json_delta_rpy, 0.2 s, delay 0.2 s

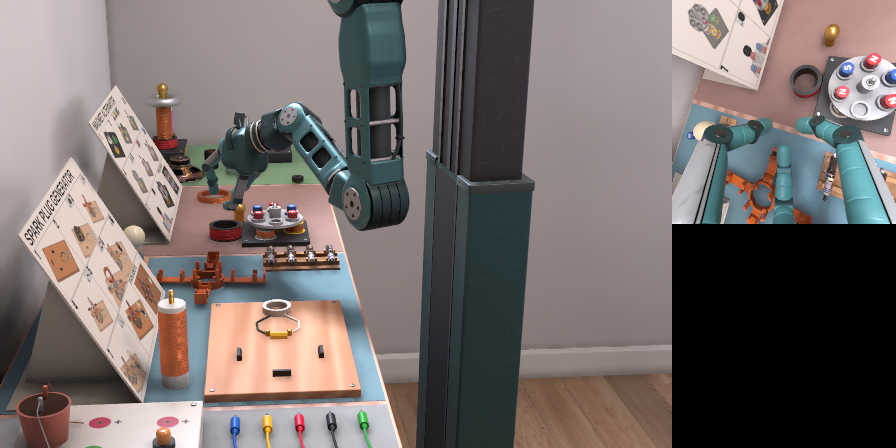R 270 -329 927, 27 -47 -84, -84 31 -44, 32, tips 0 -25 153, 22 12 153, -21 12 152. Base. Camera 443 1490 1470, -20 -93 -31, -98 21 1

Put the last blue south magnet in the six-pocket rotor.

{"arm": {"position": {"x": 24.5, "y": 13.8, "z": 15.6}, "rotation": {"roll": 0.1, "pitch": -1.2, "yaw": 3.0}}}
